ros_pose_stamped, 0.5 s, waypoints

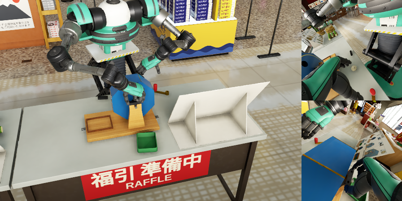R 566 -166 171, -17 6 -98, 29 96 1, 32, tips 15 15 124, 14 79 125, 6 45 62, -11 43 56, -22 42 51. L 343 37 151, -23 10 -97, 38 93 1, 96, tips 15 12 123, 21 -106 124, 4 -106 125, -13 -107 121, -28 -104 102. Base. Camera 1565 -681 951, -71 42 -57, 52 85 -1
right_pose: {position: {x: 0.5662, y: -0.1659, z: 0.1711}, orientation: {x: -0.146, y: -0.985, z: -0.017, w: 0.087}}
right_gripper: {position: 0.0322}
right_thumb: {thumb_x: 0.0148, thumb_y: 0.0147, thumb_z: 0.1241}
right_index: {index_x: 0.0143, index_y: 0.0785, index_z: 0.1247}
right_middle: {middle_x: 0.0063, middle_y: 0.0453, middle_z: 0.0624}
right_ring: {ring_x: -0.0106, ring_y: 0.0430, ring_z: 0.0560}
right_little: {little_x: -0.0223, little_y: 0.0423, little_z: 0.0508}
left_pose: {position: {x: 0.3428, y: 0.0370, z: 0.1506}, orientation: {x: -0.191, y: -0.973, z: -0.027, w: 0.125}}
left_gripper: {position: 0.0960}
left_thumb: {thumb_x: 0.0152, thumb_y: 0.0124, thumb_z: 0.1226}
left_index: {index_x: 0.0209, index_y: -0.1055, index_z: 0.1243}
left_middle: {middle_x: 0.0040, middle_y: -0.1064, middle_z: 0.1254}
left_ring: {ring_x: -0.0126, ring_y: -0.1068, ring_z: 0.1214}
left_little: {little_x: -0.0277, little_y: -0.1041, little_z: 0.1024}
base: {forward: 0.0000, left: 0.0000, turn_left: 0.000}

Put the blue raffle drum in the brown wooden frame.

right_pose: {position: {x: 0.5675, y: -0.1661, z: 0.1708}, orientation: {x: -0.147, y: -0.985, z: -0.017, w: 0.087}}
right_gripper: {position: 0.0185}
right_thumb: {thumb_x: 0.0150, thumb_y: 0.0217, thumb_z: 0.1231}
right_index: {index_x: 0.0152, index_y: 0.0711, index_z: 0.1239}
right_middle: {middle_x: 0.0061, middle_y: 0.0446, middle_z: 0.0631}
right_ring: {ring_x: -0.0108, ring_y: 0.0433, ring_z: 0.0559}
right_little: {little_x: -0.0219, little_y: 0.0423, little_z: 0.0507}
left_pose: {position: {x: 0.3432, y: 0.0374, z: 0.1506}, orientation: {x: -0.191, y: -0.973, z: -0.027, w: 0.125}}
left_thumb: {thumb_x: 0.0154, thumb_y: 0.0127, thumb_z: 0.1224}
left_middle: {middle_x: 0.0040, middle_y: -0.1065, middle_z: 0.1254}
left_ring: {ring_x: -0.0126, ring_y: -0.1070, ring_z: 0.1214}
left_little: {little_x: -0.0278, little_y: -0.1050, little_z: 0.1021}
